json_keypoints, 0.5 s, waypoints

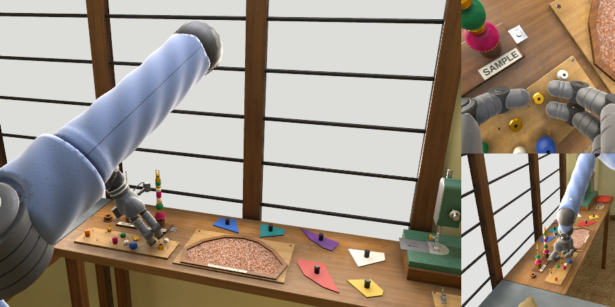R 689 -175 816, 21 -39 -89, -65 -74 17, 21, tips 0 -22 159, 15 21 160, -15 22 160. Camera -345 -691 1493, 91 24 -33, 25 -97 1
{"arm": {"points": [663.9, -128.0, 923.5, 702.6, -160.1, 812.7, 676.1, -190.3, 819.6], "thumb": [0.0, -22.1, 158.5], "index": [15.2, 20.8, 160.0], "middle": [-15.2, 21.6, 160.0]}}

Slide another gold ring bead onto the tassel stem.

{"arm": {"points": [663.9, -128.2, 923.6, 699.1, -164.1, 813.6, 679.5, -186.5, 818.7], "thumb": [0.0, -17.1, 158.5], "index": [15.2, 14.9, 160.0], "middle": [-15.2, 16.4, 159.9]}}
